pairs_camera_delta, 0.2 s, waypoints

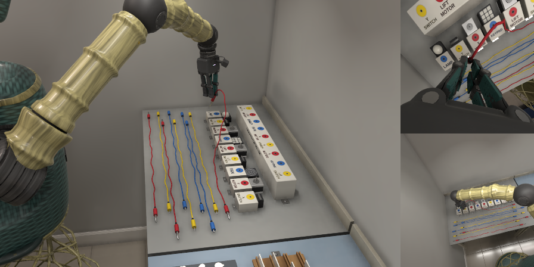R 41 -170 1536, 7 89 44, -65 38 -66, 12. Base. Camera 810, 1 -86 -51

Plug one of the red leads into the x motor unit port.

position x=+10 y=+22 z=-12 rotation rx=-8.3 ry=+1.3 rz=-10.6 grip=-12 | base forward=+0 left=+0 turn_left=+0.0
